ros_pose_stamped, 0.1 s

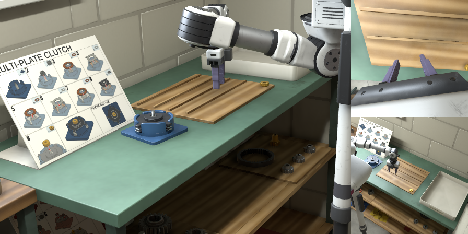R 633 -89 85, 0 1 -100, 29 -96 0, 54. Base. Camera -336 1479 649, 56 -76 -35, -82 -58 -6
pose: {position: {x: 0.6329, y: -0.0893, z: 0.0848}, orientation: {x: -0.989, y: -0.146, z: 0.000, w: 0.003}}
gripper: {position: 0.0537}
base: {forward: 0.0000, left: 0.0000, turn_left: 0.000}

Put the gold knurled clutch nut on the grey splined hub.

pose: {position: {x: 0.6229, y: -0.1443, z: 0.0799}, orientation: {x: -0.974, y: -0.225, z: -0.002, w: 0.000}}
base: {forward: -0.0001, left: 0.0001, turn_left: 0.000}
